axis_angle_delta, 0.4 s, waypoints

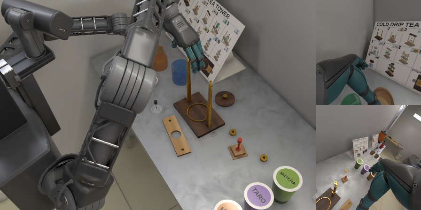R 530 -145 1265, 4 3 -100, -5 -100 -4, 96, tips 15 -12 123, 21 106 124, 4 106 125, -13 107 122. L 756 293 928, 30 -40 -87, -80 -60 0, 96, tips 15 12 123, 21 -106 124, 4 -106 125, -13 -107 122. Base. Camera -23 -696 2010, 38 50 -78, 73 -68 -8

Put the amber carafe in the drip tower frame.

right position: 0.0 0.0 0.0
left position: -3.0 -0.2 0.5; rotation: -0.01 0.01 -1.00 18.7
base: 0.0 0.0 0.0
